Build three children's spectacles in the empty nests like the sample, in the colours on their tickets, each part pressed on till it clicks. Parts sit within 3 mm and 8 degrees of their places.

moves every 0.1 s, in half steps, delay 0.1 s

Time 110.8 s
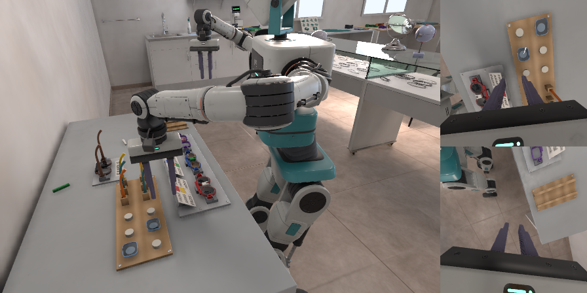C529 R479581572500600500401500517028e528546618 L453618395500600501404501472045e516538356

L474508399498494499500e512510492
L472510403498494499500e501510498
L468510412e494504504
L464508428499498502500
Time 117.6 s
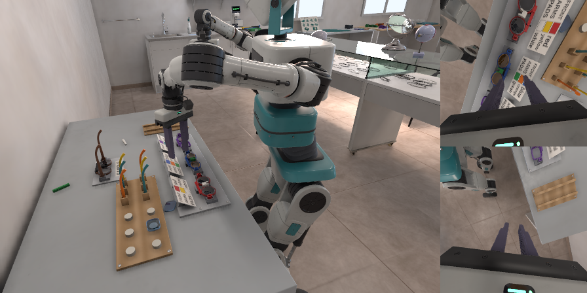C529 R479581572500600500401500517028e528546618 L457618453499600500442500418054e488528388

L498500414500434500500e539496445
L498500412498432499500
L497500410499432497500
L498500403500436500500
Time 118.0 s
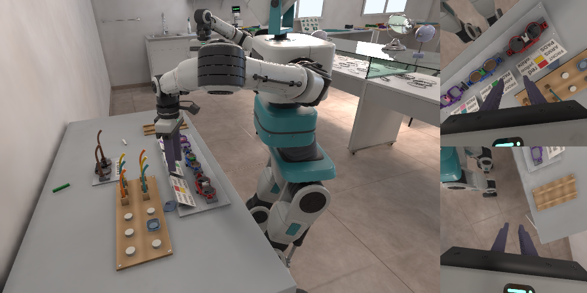C529 R479581572500600500401500517028e528546618 L456618431500600500498500400054e500528372

L498500399500440500500
L499502402498454499500
L498504412498470499500
L499512441498484499500e529522473
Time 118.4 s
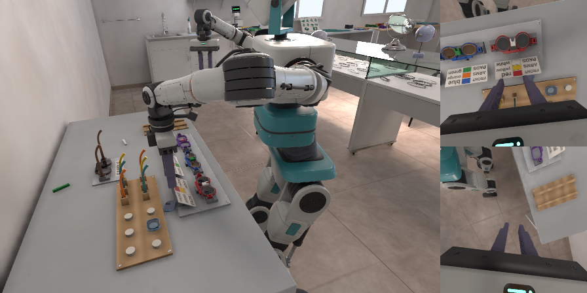C529 R479581572500600500401500517028e528546618 L456618409500600500537500407054e512531361

L499520467e513522486
L498532480
L500538485
L499524491
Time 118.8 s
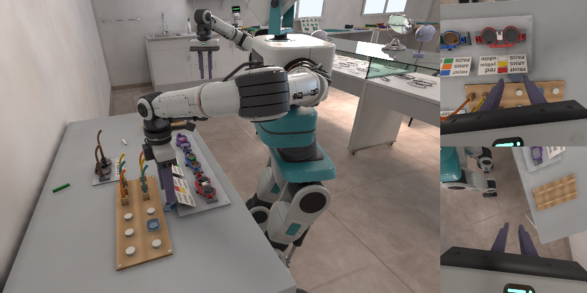C529 R479581572500600500401500517028e528546618 L455623402500600500542500409054e513535359

L499508497
hold
hold
L499512502500526500497
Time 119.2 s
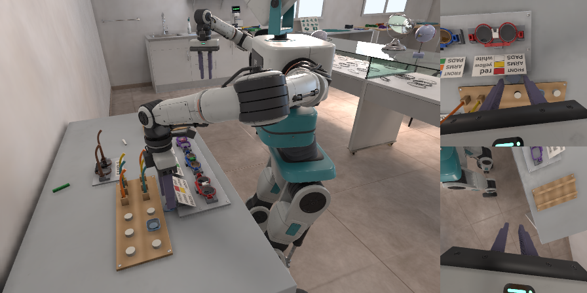C529 R479581572500600500401500517028e528546618 L456626401500600500541500409054e513536358

L499524502500548500496
L500526500500534500500
L498522499
L500518500
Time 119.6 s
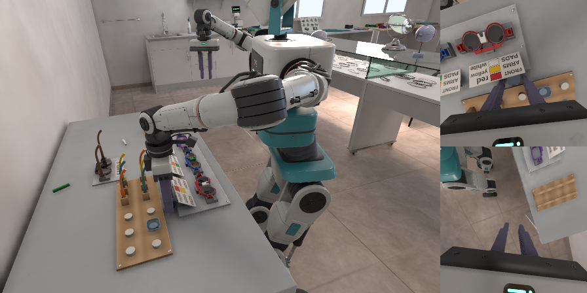C529 R479581572500600500401500517028e528546618 L455631401500600500519500402050e512538359

L500514500500500500497
hold
L500502500500500500497
hold
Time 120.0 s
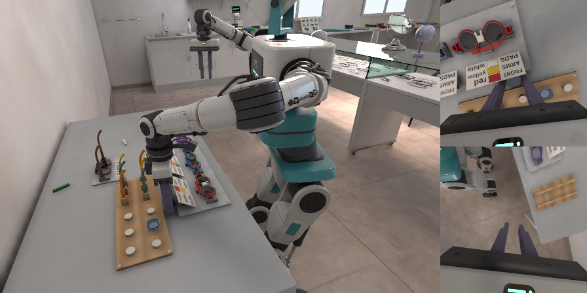C529 R479581572500600500401500517028e528546618 L455633401500600500519500402044e511539359

L500500500502500501497
hold
hold
hold
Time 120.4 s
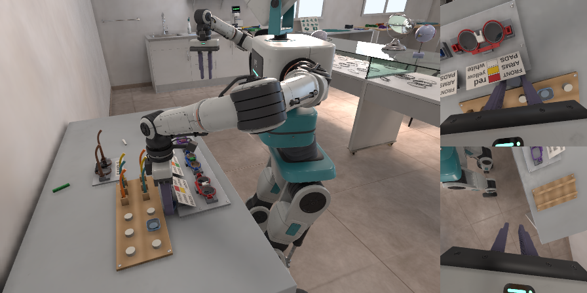C529 R479581572500600500401500517028e528546618 L455633401500600500519500402043e512539359

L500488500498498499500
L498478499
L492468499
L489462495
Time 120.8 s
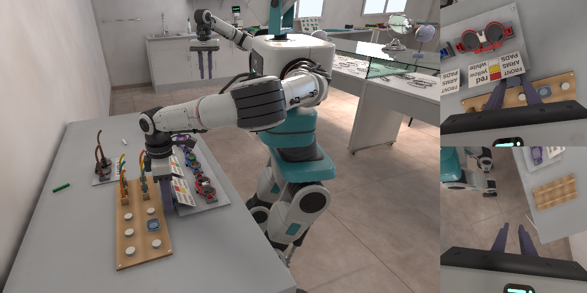C529 R479581572500600500401500517028e528546618 L454628401500600500520500402043e512538359

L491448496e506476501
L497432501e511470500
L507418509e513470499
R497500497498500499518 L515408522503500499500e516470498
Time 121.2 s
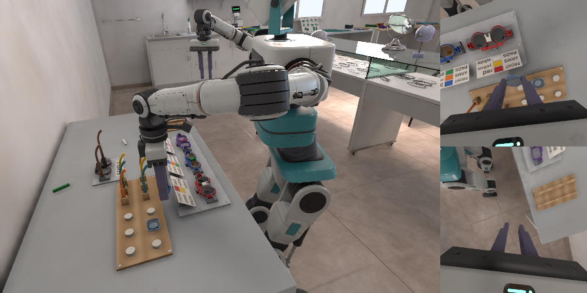C529 R479581572500600500401500517028e528546618 L454616401500600500520500402043e513534359

R481502472488498502500 L510406543517498501500e517478496
R463506445475498502500 L499414563534496502500e518490493
R449506426462496501500 L487428577547494503500e512504492
R447504416453494504500 L478440586553492503500e505512493
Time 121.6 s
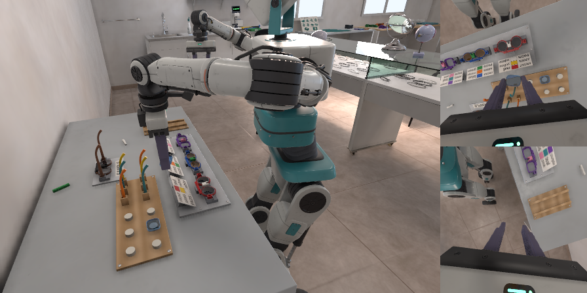C529 R471582561500598482401502515046e524546617 L454595414498597523522522405043e518530357

R449504417448494504500 L476456587554492501500e501520494
R451500422446494503500 L474464587556494502500e498524495
R453498428446494505500 L468470584556494502500
R456498431446496505500 L467476582555492504500
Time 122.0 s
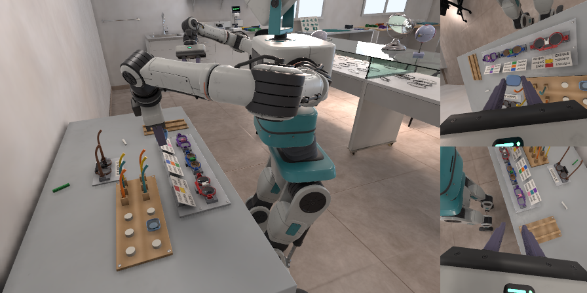C529 R460582544499584446400505508046e522548617 L448586434494580560526559424043e517534356

R457496434446496505500 L469480582555492504500
R457494434446494505500 L468480580555492504500
R457492434446494505500 L463482580555492504500
R456492435446496503500 L462486584555492504500
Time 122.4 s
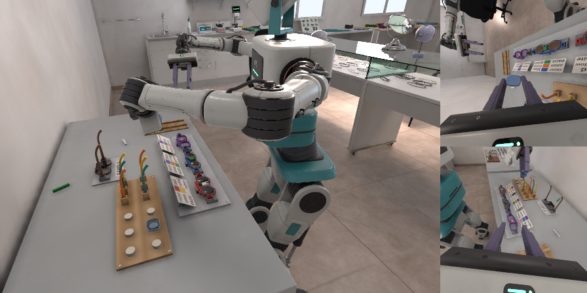C529 R452581530501559419400505503046e520552616 L442582449489553584528583451043e515542356

R454492435448496504500 L460488587555492504500
R452494434448496504500 L455490590553492503500
R448494428448496504500 L454494591542494503500
R444496424453496504500e431560442 L458498588530496502500
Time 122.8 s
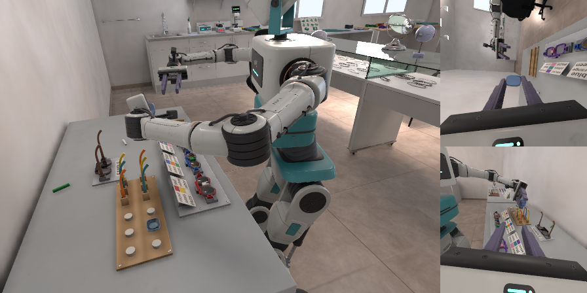C529 R442580516503523403400502497046e511561611 L432579469483516597528595489043e507557361

R442500423466496503500e434546437 L465502576517498501500
R445502426480498502500 L473504558
R453502436 L486502533
R464504452
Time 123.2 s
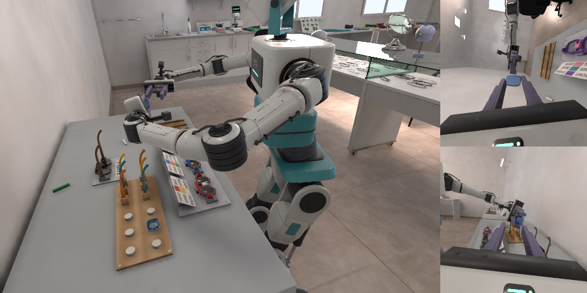C529 R428580497506499400400500494046e493573594 L425579484482505598528596500043e497567373

R479502473 L502502501
hold
hold
hold
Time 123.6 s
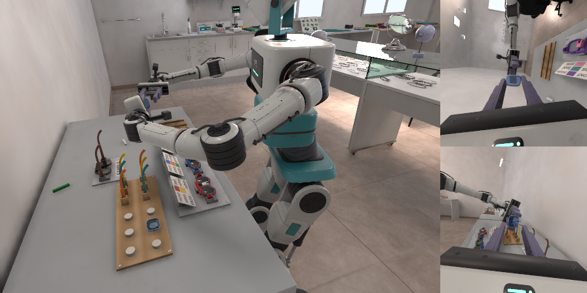C529 R425580494506500400400499494046e490573590 L425579484482506598528596500043e497567373

R503500473500502500500
R505498448
R506498450
R503500467501500498500
